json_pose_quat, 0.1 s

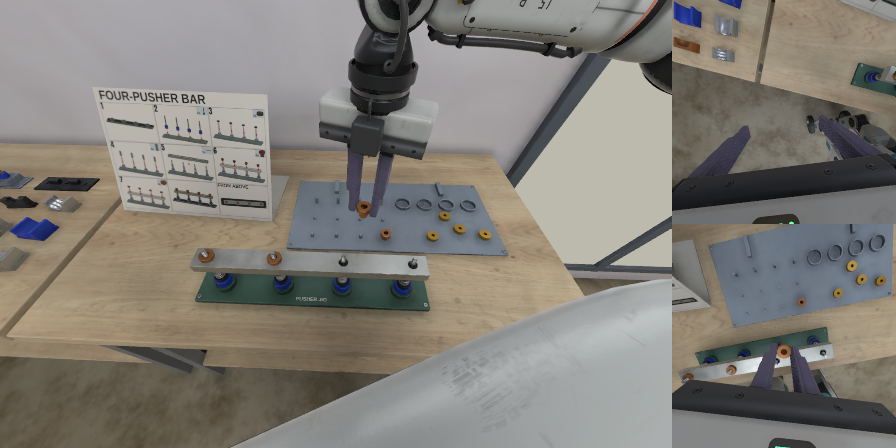R 388 -166 198, 1 0 -100, -67 -74 0, 25. L 392 442 257, 0 0 -100, 0 -100 0, 128. Base. Head -20 50. Camera 142 -26 479, 61 -22 -77, -34 -94 0
{"right": {"position": [0.388, -0.166, 0.198], "rotation": [0.001, -0.933, 0.360, -0.003], "gripper": 0.025}, "left": {"position": [0.392, 0.442, 0.257], "rotation": [0.000, 1.000, 0.000, 0.000], "gripper": 0.128}, "base": [0.000, 0.000, 0.000], "head": [-0.349, 0.871]}

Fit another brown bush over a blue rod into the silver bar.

{"right": {"position": [0.372, -0.148, 0.233], "rotation": [0.000, -0.933, 0.361, 0.000], "gripper": 0.000}, "left": {"position": [0.391, 0.443, 0.257]}, "head": [-0.347, 0.871]}
